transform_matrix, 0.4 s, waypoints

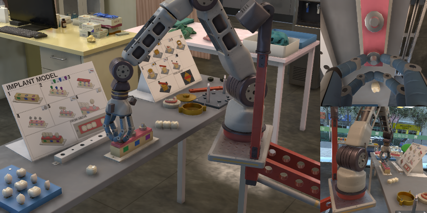R 704 337 77, 4 13 -99, -95 30 0, 23, tips 19 -19 146, 18 20 146, -18 6 141, -18 -5 141. Base. Camera 82 1785 826, 28 -88 -37, -95 -30 0
matrix: -0.296 -0.955 0.037 0.704 -0.946 0.298 0.126 0.337 -0.131 0.002 -0.991 0.077; gripper: 0.023; thumb: 0.019 -0.019 0.146; index: 0.018 0.020 0.146; middle: -0.018 0.006 0.141; ring: -0.018 -0.005 0.141
base: 0.000 0.000 0.000

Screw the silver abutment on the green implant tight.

matrix: -0.900 -0.421 0.114 0.714 -0.418 0.907 0.052 0.328 -0.125 -0.001 -0.992 0.077; gripper: 0.008; thumb: 0.019 0.002 0.137; index: 0.018 -0.010 0.133; middle: -0.018 -0.009 0.134; ring: -0.018 0.009 0.134
